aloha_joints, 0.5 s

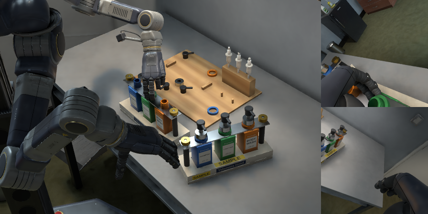R joints 106 57 -40 99 81 -108 -35, 271 -521 384, 0 0 -100, 98 20 0, 96, tips 15 -12 123, 21 106 124, 4 106 125, -13 107 122, -28 104 102. L joints 49 47 -95 94 78 -69 -61, 365 51 141, 0 0 -100, 21 98 0, 33, tips 15 -21 124, 24 -69 125, 6 -69 125, -10 -42 56, -22 -42 51. Torso joints 704. Base. Camera 212 -1287 1160, 10 77 -63, 98 -19 -7
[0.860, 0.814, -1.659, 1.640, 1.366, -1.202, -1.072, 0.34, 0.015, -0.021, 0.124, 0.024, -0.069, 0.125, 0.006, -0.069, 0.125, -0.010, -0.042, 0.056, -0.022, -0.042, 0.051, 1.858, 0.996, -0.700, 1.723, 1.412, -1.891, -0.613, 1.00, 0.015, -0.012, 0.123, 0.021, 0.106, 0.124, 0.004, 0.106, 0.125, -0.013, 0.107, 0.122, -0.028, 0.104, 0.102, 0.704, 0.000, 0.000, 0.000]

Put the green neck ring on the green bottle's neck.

[0.856, 0.816, -1.656, 1.637, 1.368, -1.204, -1.072, 0.46, 0.015, -0.015, 0.124, 0.024, -0.076, 0.125, 0.006, -0.076, 0.125, -0.010, -0.042, 0.057, -0.021, -0.041, 0.051, 1.858, 0.996, -0.700, 1.723, 1.412, -1.891, -0.613, 1.00, 0.015, -0.012, 0.123, 0.021, 0.106, 0.124, 0.004, 0.106, 0.125, -0.013, 0.107, 0.122, -0.028, 0.104, 0.102, 0.704, 0.000, 0.000, 0.000]
